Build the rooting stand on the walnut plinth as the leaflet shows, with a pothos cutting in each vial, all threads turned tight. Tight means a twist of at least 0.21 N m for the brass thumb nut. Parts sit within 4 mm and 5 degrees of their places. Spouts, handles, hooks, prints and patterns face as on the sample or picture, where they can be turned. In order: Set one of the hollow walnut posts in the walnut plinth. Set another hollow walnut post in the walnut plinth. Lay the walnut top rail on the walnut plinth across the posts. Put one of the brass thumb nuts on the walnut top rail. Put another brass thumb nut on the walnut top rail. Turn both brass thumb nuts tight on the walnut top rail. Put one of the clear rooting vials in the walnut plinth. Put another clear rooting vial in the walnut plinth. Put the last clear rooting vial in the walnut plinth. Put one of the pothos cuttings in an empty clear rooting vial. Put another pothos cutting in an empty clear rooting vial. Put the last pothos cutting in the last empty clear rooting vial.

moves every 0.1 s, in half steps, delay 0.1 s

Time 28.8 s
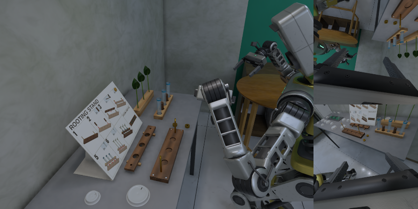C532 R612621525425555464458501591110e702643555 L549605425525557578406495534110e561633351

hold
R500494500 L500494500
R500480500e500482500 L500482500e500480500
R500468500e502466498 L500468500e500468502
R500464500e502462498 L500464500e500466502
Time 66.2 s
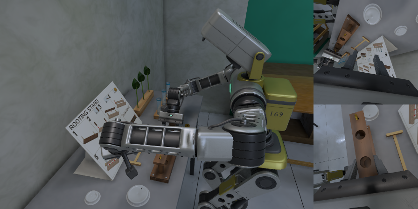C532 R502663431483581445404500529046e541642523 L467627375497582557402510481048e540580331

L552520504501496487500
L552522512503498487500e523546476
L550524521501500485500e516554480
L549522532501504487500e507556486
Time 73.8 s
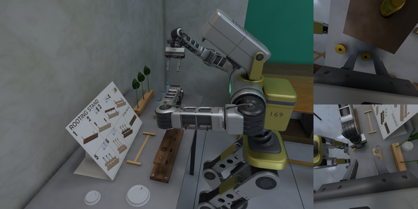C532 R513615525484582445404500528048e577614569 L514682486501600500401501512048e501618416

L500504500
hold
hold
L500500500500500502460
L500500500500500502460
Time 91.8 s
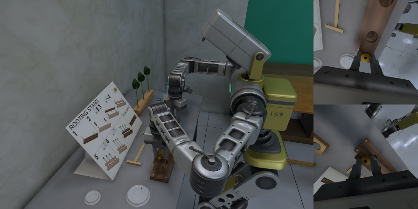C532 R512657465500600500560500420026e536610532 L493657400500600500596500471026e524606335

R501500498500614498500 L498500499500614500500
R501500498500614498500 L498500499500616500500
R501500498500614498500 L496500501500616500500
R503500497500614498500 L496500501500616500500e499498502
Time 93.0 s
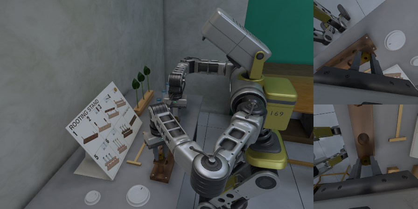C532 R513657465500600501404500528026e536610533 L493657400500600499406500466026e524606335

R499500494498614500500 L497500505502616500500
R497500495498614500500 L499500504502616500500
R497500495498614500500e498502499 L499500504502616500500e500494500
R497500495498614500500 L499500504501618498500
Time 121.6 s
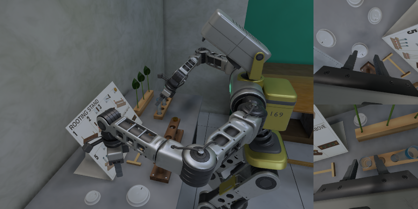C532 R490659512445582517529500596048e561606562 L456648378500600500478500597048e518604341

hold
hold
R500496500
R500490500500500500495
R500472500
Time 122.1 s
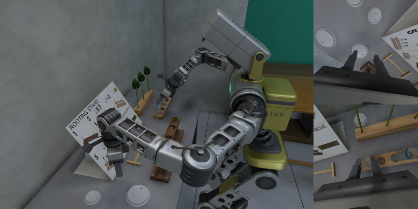C532 R490658512445582517529500596027e561606562 L456648378500600500478500597048e518604341

R501450498500498500500
R499444486500494500500
R498460464500488500500
R493488438500478500500e473486480
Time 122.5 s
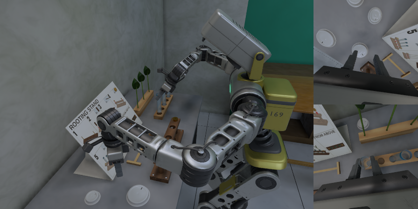C532 R490649510444582515526500596027e561602562 L456648378500600500478500597048e518604341

R492518415500470500500
R493526401500464500500
R497520392500460500500
R499502391498460500500
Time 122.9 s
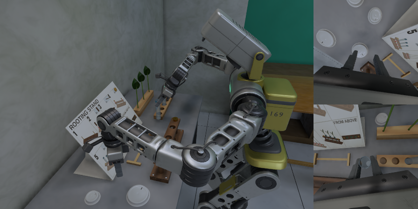C532 R488651492443582502504500600027e554602556 L456648378500600500478500597048e518604341

R501484393498460500500e458490452
R504470394500460500500e462476453
R506456394500460500500 Le502492500
R506448396500460500500
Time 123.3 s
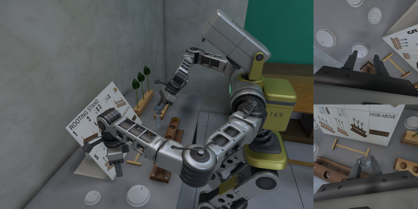C532 R489648469445582486475500597027e544600546 L456648378500600500478500597048e518604341

R509440397498460500500
R513440400498462500500
R517442399500462500500
R524452400500460502500
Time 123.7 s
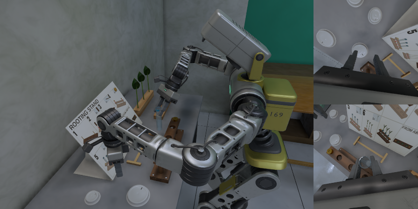C532 R491635447451582470448500586027e538594534 L456648378500600500478500597048e518603341

R532462402498460500500
R538478411498462500500
R543492422500466500500
R538502444500476500500
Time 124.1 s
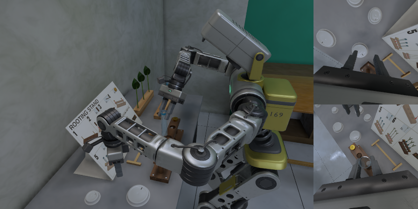C532 R498629427461582458426500568027e533592522 L456648378500600500478500597048e518603341

R525504467498486500500
R513504487498494500500
hold
hold
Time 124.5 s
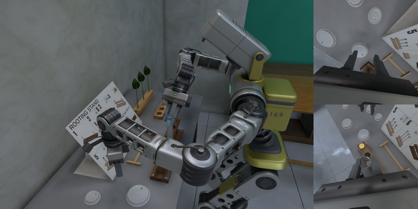C532 R503629421465582454420500560027e531592517 L456648378500600500478500597048e518603341

hold
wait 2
R494502493
R486504485
R475508471
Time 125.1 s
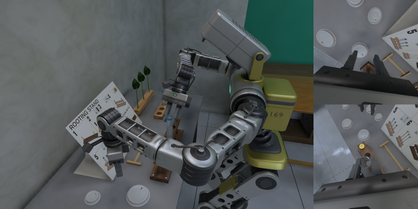C532 R502630420465582454420500560027e531593517 L456648378500600500478500597048e518603341

R468512460
R473516465
R482518477
R489520490
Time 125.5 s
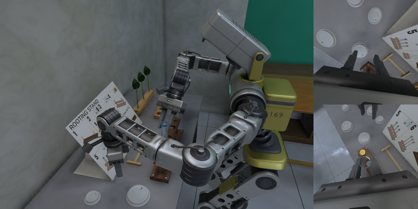C532 R496632413466582454420500560027e530594509 L456648377500600500478500597048e518603341

R497522497
R500532500
R500546500
R500560500
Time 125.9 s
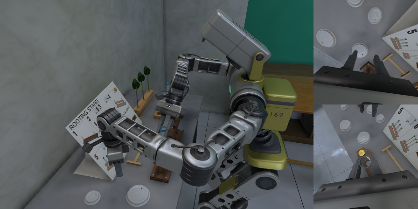C532 R496639412465582454420500560027e529597508 L456648378500600500478500597048e518603341

R500566500
R500564502
R500556500
R502538500
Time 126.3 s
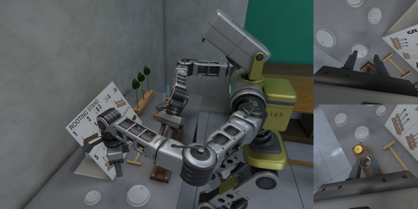C532 R496652412465582454420500560027e528604508 L456648378500600500478500597048e518603341

R502520500
hold
hold
hold
R500500500500500500520
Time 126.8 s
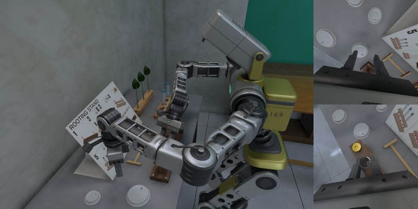C532 R496656412465582454420500560027e528607508 L456648378500600500478500597048e518603341

hold
hold
hold
R500498502
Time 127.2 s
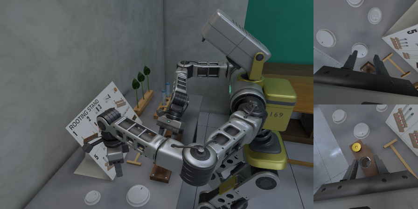C532 R496656412465582454420500560047e528607508 L456648378500600500478500597048e518603341

R503492503e500486502
R507478511
R515458521
R524448540500506500500
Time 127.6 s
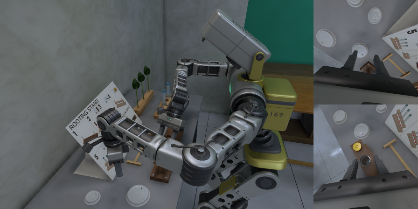C532 R497653414465582454420500560047e528604509 L456648378500600500478500597048e518603341

R531452562502514500500
R532466583502524500500
R527480598500530500500
R519490606500532498500
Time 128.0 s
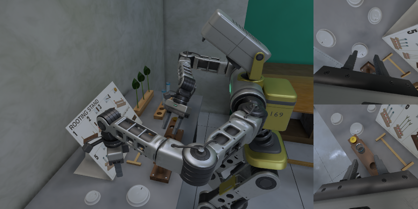C532 R503644428460582459428500570047e531598520 L456648378500600500478500597048e518603341

R512496610500534498500
R508500611500534500500e544492580
R504502614502534500500e549492577
R501502615502534500500e555496577
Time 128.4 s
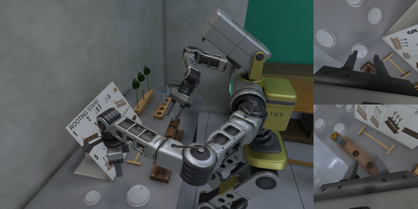C532 R506643451451581469447500585047e539596538 L456648378500600500478500597048e518603341

R498504613501534498500
R496504614502534500500
R496506614500532500500
R498506613500532500500
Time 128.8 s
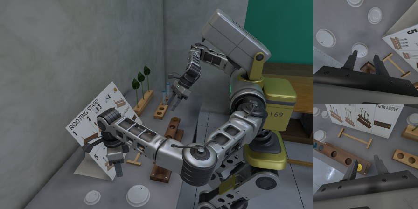C532 R505643475445582483470500595047e552597553 L456648378500600500478500597048e518603341

R500504613501532498500e575504554
R500502613502534500500e575502546
R500502613500534500500e575506538
R502504613500534500500e576510535
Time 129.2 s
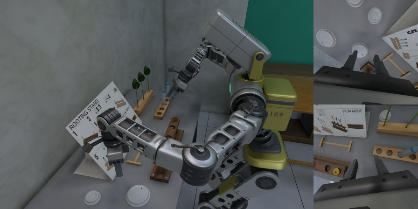C532 R506644500443582496494500600047e568599565 L456648378500600500478500597048e518603341

R502502613500532500500
R504500610502532500500
R507500605502530500500
R503506590502526500500
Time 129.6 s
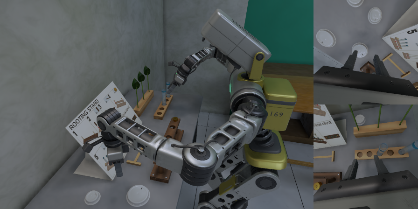C532 R506644523444582510517500599047e584601571 L456648378500600500478500597048e518603341

R493518567500520500500
R487524542500510500500
R488520519500504500500
R493510506
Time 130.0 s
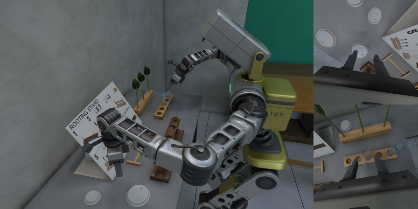C532 R505648536445582516528500596047e591604573 L456648378500600500478500597048e518603341

hold
hold
R500500498
hold
hold
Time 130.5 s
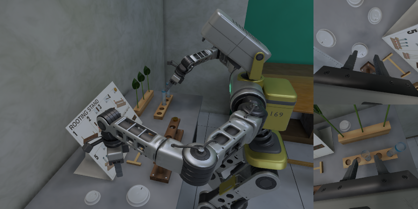C532 R504649536445582516529500596047e590604573 L456648378500600500478500597048e518603341

hold
R498504500
R494510501
R485522506
R477532507
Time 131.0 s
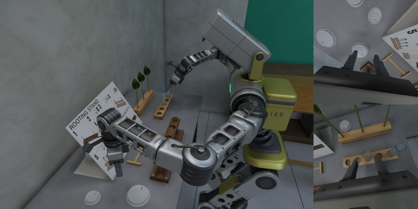C532 R504650536445582516529500596047e590604573 L456648378500600500478500597048e518603341

R475536508e480502494
R477536506
R483524506
R491514504
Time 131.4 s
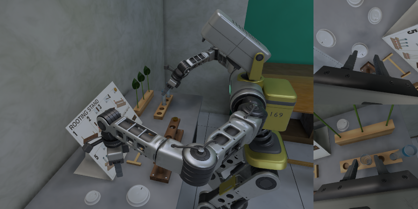C532 R499657538445582516529500596047e586605572 L456648377500600500478500597048e518603341

hold
hold
hold
R500500500500500500476
hold
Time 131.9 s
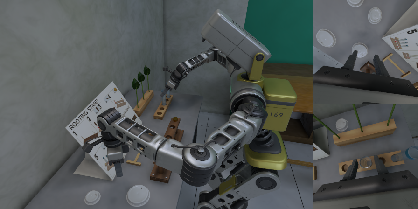C532 R498659538445582516529500596047e586606572 L456648378500600500478500597048e518603341

hold
hold
R500496500
R500490500500500500495
R500474498
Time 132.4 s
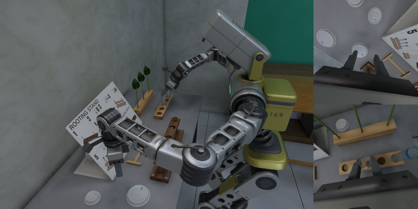C532 R498658538445582516529500596027e586606572 L456648378500600500478500597048e518603341

R501450498
R501438485502496500500
R503440462500490500500
R502454432500482500500
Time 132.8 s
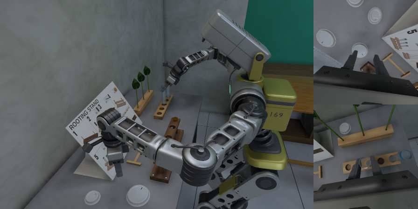C532 R498649537445582516528500596027e586603572 L456648378500600500478500597048e518603341

R505474408500474500500
R503488392500468500500e451484483
R502490387500466500500e444484478
R499484385500466500500e435482470
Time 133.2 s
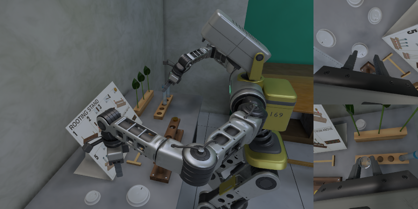C532 R499643519443582506511500599027e578600570 L456648378500600500478500597048e518603341

R497480385500466500500e434482466
R497476385498466500500e435480462
R496474386498468500500e434480456
R494472388500466500500e435478450
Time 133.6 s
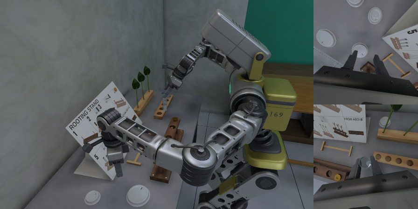C532 R498639495443582492486500599027e564596563 L456648378500600500478500597048e518603341

R498472387500466500500e438480445
R504472388498466500500e443482442
R514476388498466500500e450482444
R525480389500464500500
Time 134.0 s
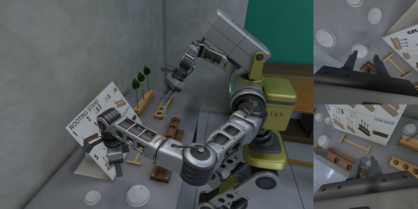C532 R498633471447582479462500593027e550592551 L456648378500600500478500597048e518603341

R534486391500464500500
R540490400500468500500
R541494414498472500500
R535498438498478500500
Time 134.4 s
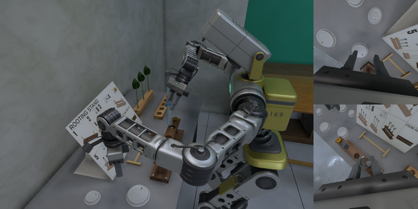C532 R505630448454582466440500580027e541589538 L456648378500600500478500597048e518603341

R520500464500488500500
R509500486500494500500
hold
hold
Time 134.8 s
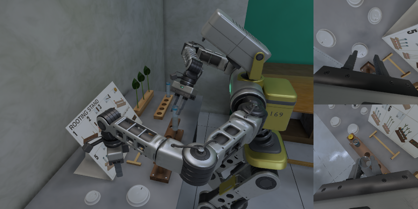C532 R510629439458582461432500573027e538588532 L456648378500600500478500597048e518603341

hold
R500500500
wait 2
R494502493
R485504487
R471508474
